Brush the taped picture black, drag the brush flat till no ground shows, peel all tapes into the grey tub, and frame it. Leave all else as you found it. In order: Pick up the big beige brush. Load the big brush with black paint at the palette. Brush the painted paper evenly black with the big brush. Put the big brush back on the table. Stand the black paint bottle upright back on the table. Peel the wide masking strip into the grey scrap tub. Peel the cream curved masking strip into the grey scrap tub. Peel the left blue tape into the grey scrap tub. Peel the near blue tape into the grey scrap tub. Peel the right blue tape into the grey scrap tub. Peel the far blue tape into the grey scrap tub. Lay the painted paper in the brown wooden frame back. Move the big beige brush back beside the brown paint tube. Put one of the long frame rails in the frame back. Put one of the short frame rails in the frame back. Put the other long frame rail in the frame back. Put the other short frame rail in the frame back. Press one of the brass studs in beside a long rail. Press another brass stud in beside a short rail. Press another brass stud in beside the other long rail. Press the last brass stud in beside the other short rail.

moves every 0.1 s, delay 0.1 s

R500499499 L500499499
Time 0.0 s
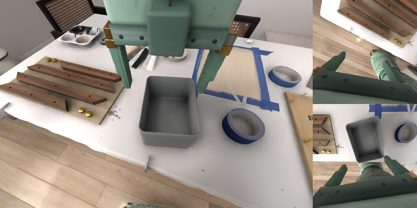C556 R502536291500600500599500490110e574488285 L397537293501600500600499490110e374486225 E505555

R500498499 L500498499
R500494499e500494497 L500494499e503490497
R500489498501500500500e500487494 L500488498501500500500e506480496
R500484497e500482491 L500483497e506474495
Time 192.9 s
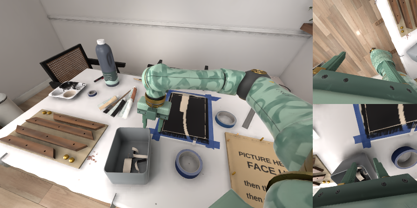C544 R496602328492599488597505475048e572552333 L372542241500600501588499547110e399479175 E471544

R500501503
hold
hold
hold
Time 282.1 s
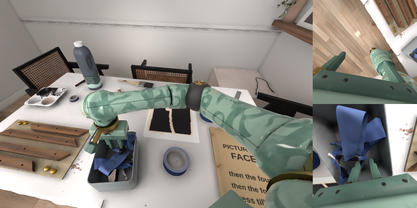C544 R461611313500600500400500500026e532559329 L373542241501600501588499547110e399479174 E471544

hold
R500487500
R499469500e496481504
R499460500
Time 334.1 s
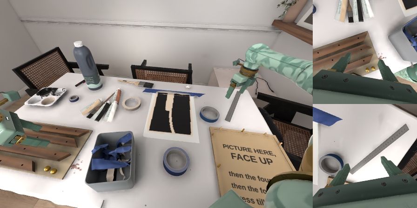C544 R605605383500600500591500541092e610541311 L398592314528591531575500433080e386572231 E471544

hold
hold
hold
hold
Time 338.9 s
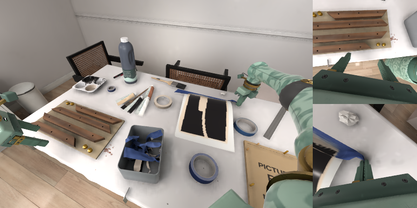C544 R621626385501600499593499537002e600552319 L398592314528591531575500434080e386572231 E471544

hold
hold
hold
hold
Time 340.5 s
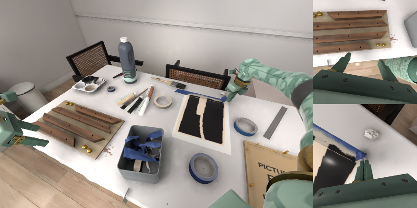C544 R605622391498600508593499537002e604549316 L398592314527591531575500434080e386572231 E471544

hold
hold
hold
hold
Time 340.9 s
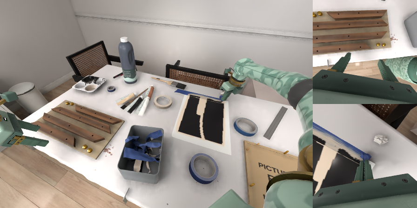C544 R600622392497599510593500537002e603549317 L398592314527591531575500434080e386572231 E471544

hold
R501499499
hold
hold
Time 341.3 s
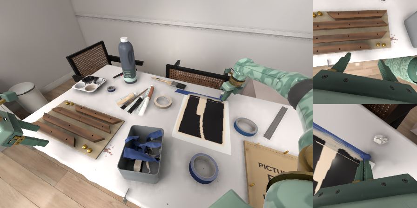C544 R600622392497599510593500537002e603549316 L398592314527591531575500434080e386572231 E471544

hold
R481497504500500502500
R461495508501500503500
R453495510501499502500
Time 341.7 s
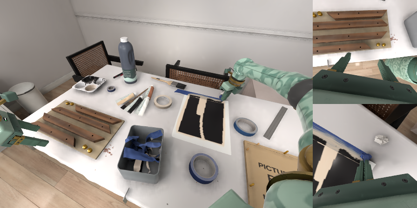C544 R597621393495599510593501536002e602549317 L398592314527591531575500434080e385572231 E471544

R453495509501499502500e485500511
R454494508501500503500e486498510
R454493506502500504500
R452493503502500503500
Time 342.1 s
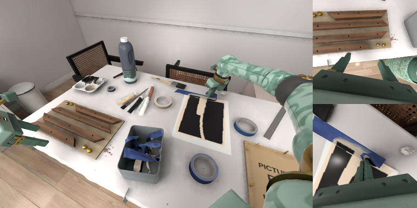C544 R577619397492599512593503537002e596549322 L398592314527591531575500434080e386572231 E471544

R451493501501500503500
R451492499501500504500
R451492498502499504500
R450491497502499504500
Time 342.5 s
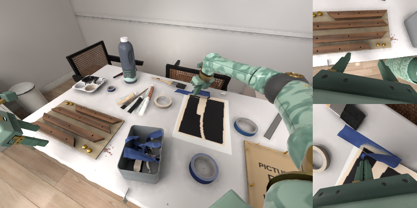C544 R555616398487598514593507537002e591550325 L398592314527591531575500434080e386572231 E471544

R451491496501500504500
R451492495502500504500
R451492493502500504500
R451492491502499504500
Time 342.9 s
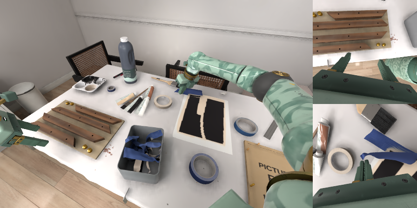C544 R533613397482597517592511537002e583551328 L398592314527591531575500434080e386572231 E471544

R452492489502499504500e482498506
R452492486502500504500e484497505
R453492483502500504500
R454493482502499505500
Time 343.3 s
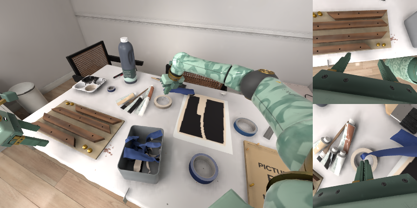C544 R511610393476595520591515538002e575551331 L398592314527591531575500434080e386572231 E471544

R453493482502499505500
R453493482502499504500
R454493482502500504500
R454492482502500505500
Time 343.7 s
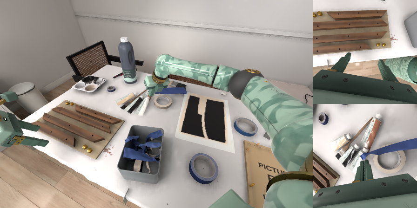C544 R490607385470593523590519540002e567552333 L398592314527591531575500434080e386572231 E471544

R457493483502499505500
R474495489
R492498496501500501500
hold
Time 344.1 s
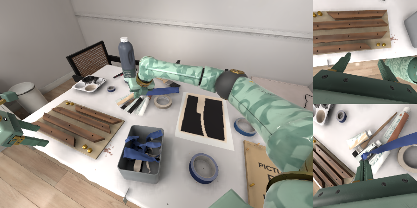C544 R473604379465590525588523541002e558552334 L398592314527591531575500434080e386572231 E471544

hold
hold
hold
R512481505503500500500
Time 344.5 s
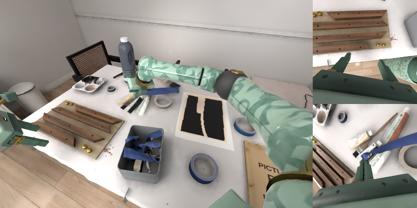C544 R473604378465590526588523541002e558553334 L398592314527591531575500434080e386572231 E471544

R523462510507500500500
R528455511509500500500
R528457511508500499500e525478499
R528458512507500499500
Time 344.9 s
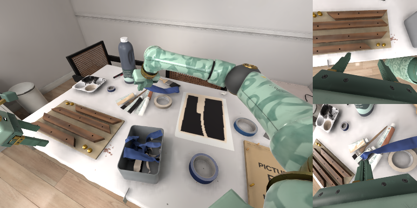C544 R482589383465587535589518543002e568545334 L398592314527591531575500434080e386572231 E471544

R529458512508500499500
R531460512507500499500
R531460512507500499500
R531461512507500500500
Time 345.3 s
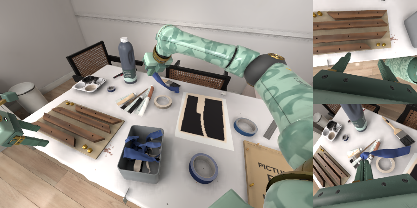C544 R495571388466583545589512544002e579538332 L398592314528591531575500434080e386572231 E471544

R532461513506501499500
R532461513505501499500
R532461513505501499500
R531461512505501499500
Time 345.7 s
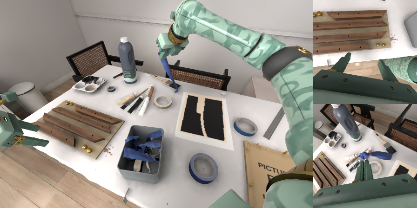C544 R508556393467579551589508544002e585534329 L398592314528591531575500434080e386572231 E471544

R528459511504501499500
R522455507
R514452501501500499500
R505452494500499500500
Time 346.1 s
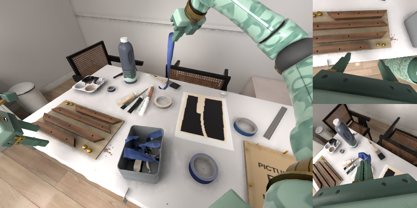C544 R520537398469577556590505544002e588528327 L398592314527591531575500434080e386572231 E471544

R498454486498499501500
R492459475497498501500
R488465465497498502500
R486472459497498502500
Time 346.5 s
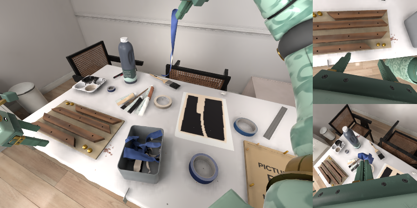C544 R520517392467578553589507545002e584518328 L398592314527591531575500434080e386572231 E471544

R484479456496498502500
R483484453496498502500
R483487451495498502500
R484490450495497502500
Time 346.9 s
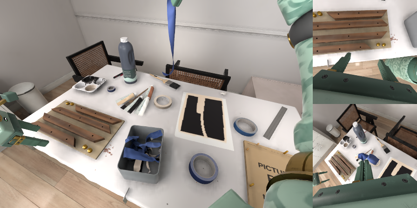C544 R513507373463579549587512547002e584511325 L398592314528591531575500434080e386572231 E471544

R484492450495497502500
R484494450495498502500
R483495449495498502500
R483497449495497502500
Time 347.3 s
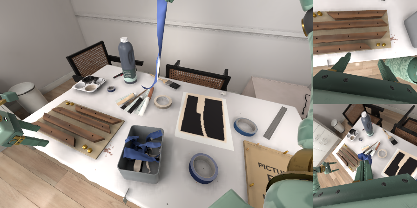C544 R506503352459581543585518549002e584504323 L398592314527591531575500434080e386572231 E471544

R483498450495497503500
R483499450495498503500
R483500450495498502500
R484501456495497502500
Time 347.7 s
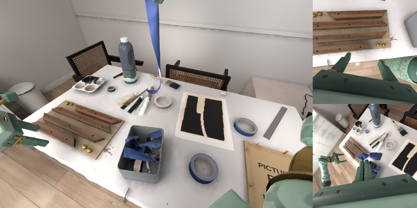C544 R498501330455581536583524550001e582497320 L398592314527591531575500434080e386572231 E471544

R486501463496497502500
R489500469496498502500
R491500473
R491500475497499501500
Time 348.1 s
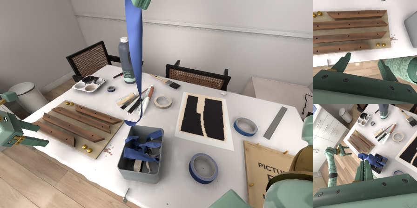C544 R492501313451582530581529551001e578491318 L398592314527591531575500434080e386572231 E471544

R492501477497499501500
R496500486
R499499495500499501500
hold
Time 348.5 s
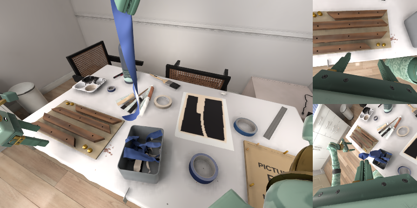C544 R489501305450582528580531551001e575488316 L398592314527591531575500434080e386572231 E471544

hold
hold
hold
hold
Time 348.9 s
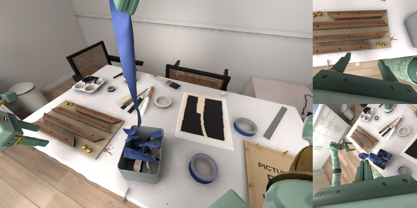C544 R488501304449582527580532552001e575488316 L398592314527591531575500434080e386572231 E471544

R500500500
hold
hold
R500499499
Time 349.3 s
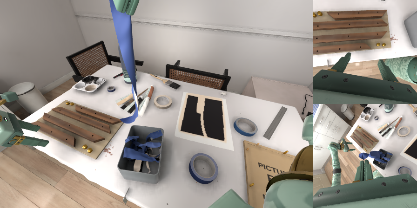C544 R488502305449582527579532552001e575488316 L398592314527591531575500434080e386572231 E471544

hold
hold
hold
hold
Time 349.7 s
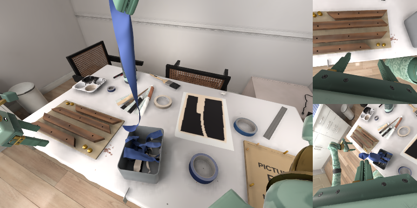C544 R488501304449582527579532552001e575488316 L398592314527591531575500434080e386572231 E471544

hold
hold
hold
hold
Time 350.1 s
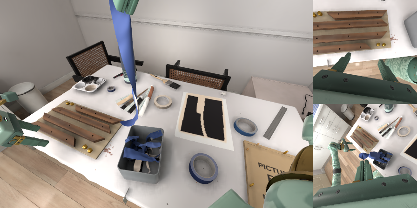C544 R488501304449582527579532552001e575488316 L398592314527591531575500434080e386572231 E471544

hold
hold
hold
hold
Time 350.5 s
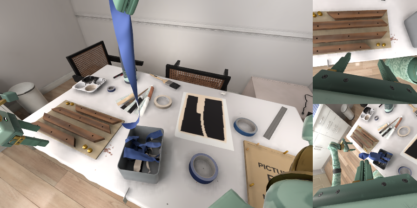C544 R488501304449582527579532552001e575488316 L398592314527591531575500434080e386572231 E471544

hold
hold
hold
hold
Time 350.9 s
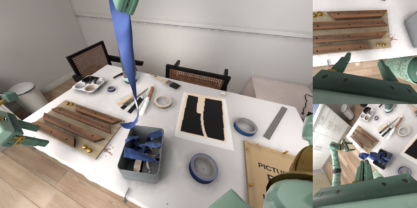C544 R488501304449582527579532552001e575488316 L398592314527591531575500434080e386572231 E471544

hold
hold
hold
hold
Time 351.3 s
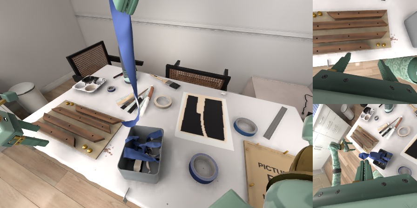C544 R488501304449582527579532552001e575488316 L398592314527591531575500434080e386572231 E471544

hold
hold
hold
hold
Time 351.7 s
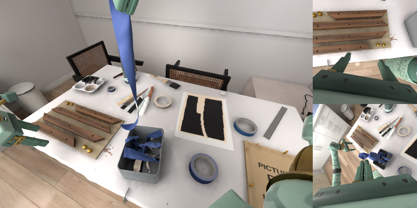C544 R488501304449582527579532552001e575488316 L398592314527591531575500434080e386572231 E471544

hold
hold
hold
hold
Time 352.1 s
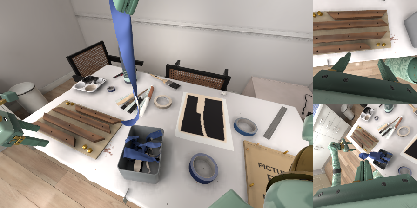C544 R488501304449582527579532552001e575488316 L398592314527591531575500434080e386572231 E471544

hold
hold
hold
hold
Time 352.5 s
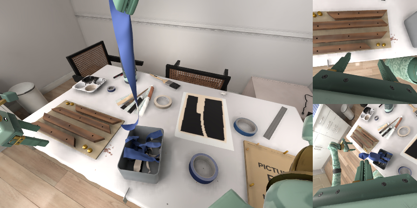C544 R488501304449582527579532552001e575488316 L398592314527591531575500434080e386572231 E471544

hold
hold
hold
hold
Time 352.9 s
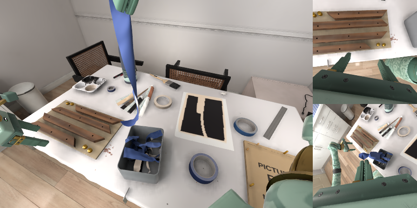C544 R488501304449582527579532552001e575488316 L398592314527591531575500434080e386572231 E471544

hold
hold
hold
hold
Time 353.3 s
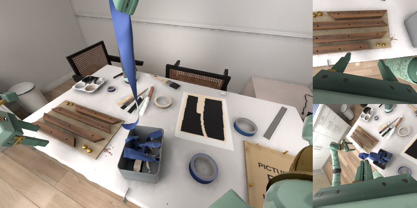C544 R488501304449582527579532552001e575488316 L398592314527591531575500434080e386572231 E471544

R502506504
R505513508
R506515509
R506515508
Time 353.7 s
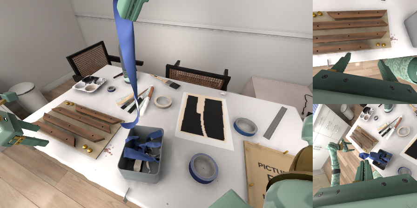C544 R489504306449582527580532552001e577490318 L398592314527591531575500434080e386572231 E471544

R505515508
R505515509
R505515509
R506515509
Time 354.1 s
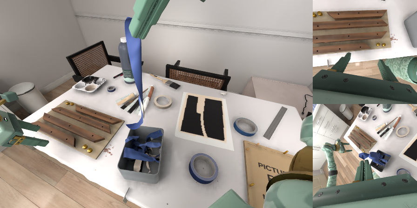C544 R492512311449582527579532552001e581497320 L398592314527591531575500434080e386572231 E471544

R506515508
R505514508
R503508505
R501502501
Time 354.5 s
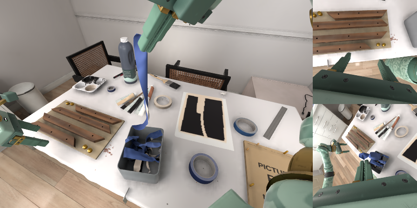C544 R494518314449582527579532552001e584502322 L398592314527591531575500434080e386572231 E471544

hold
hold
hold
hold
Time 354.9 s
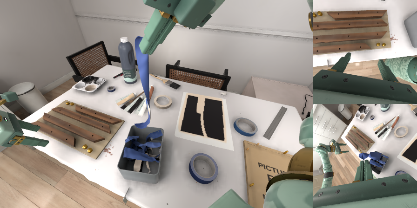C544 R494519315449582527579532552001e584502322 L398592314527591531575500434080e386572231 E471544

hold
hold
hold
hold
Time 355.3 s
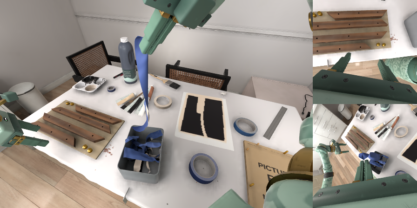C544 R494519315450582527579532552001e584502322 L398592314527591531575500434080e386572231 E471544

hold
hold
hold
hold
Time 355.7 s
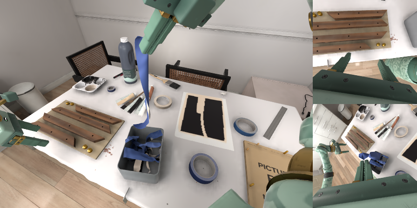C544 R494519315450582527579532552001e584502322 L398592314527591531575500434080e386572231 E471544

hold
hold
hold
hold
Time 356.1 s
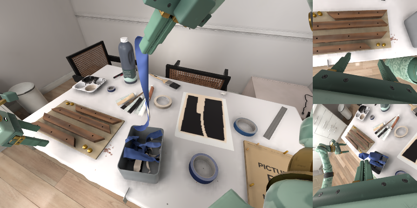C544 R494519315450582527579532552001e584502322 L398592314527591531575500434080e386572231 E471544

hold
hold
hold
hold
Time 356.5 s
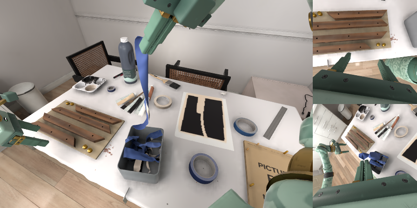C544 R494519315450582527579532552001e584502322 L398592314527591531575500434080e386572231 E471544

hold
hold
hold
hold
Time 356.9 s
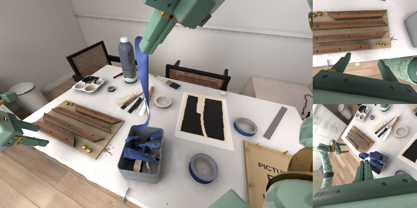C544 R494519315450582527579532552001e584502322 L398592314527591531575500434080e386572231 E471544

hold
R501509498
R501520497
R501524497
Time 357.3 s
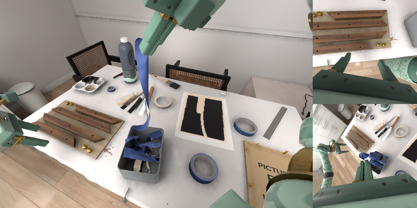C544 R494522314450582527579532552001e585504322 L398592314527591531575500434080e386572231 E471544

R501526497
R501531498
R501534500
R500536500499500500500
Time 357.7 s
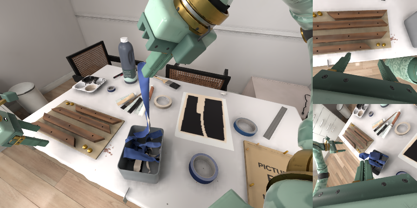C544 R494533313449582527579532552001e586509324 L398592314527591531575500434080e386572231 E471544

R500536499499500499500
R500534499498500497500
R500533499497500496500
R499533499496500495500
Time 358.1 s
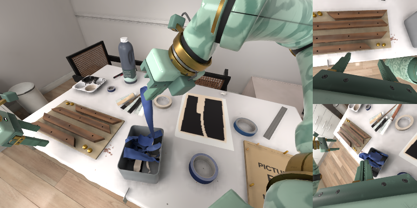C544 R494549313451583526580531551001e587516326 L398592314527591531575500434080e386572231 E471544

R499532499495500495500
R500532498496499495500
R500530498496499495500
R500518498
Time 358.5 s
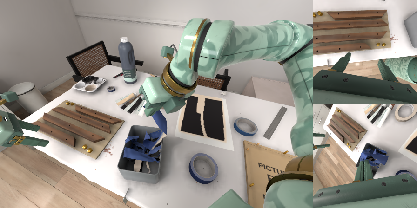C544 R494564313458588520582528550001e584523329 L398592314527591531575500434080e386572231 E471544

hold
hold
hold
hold
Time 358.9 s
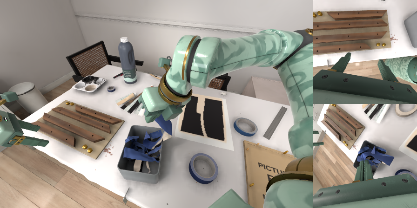C544 R494569312460590518583527549001e583525330 L398592314527591531575500434080e386572231 E471544

R488505495497506496500
R475510491493511492500
R468511489492512490500
R469510488492513491500
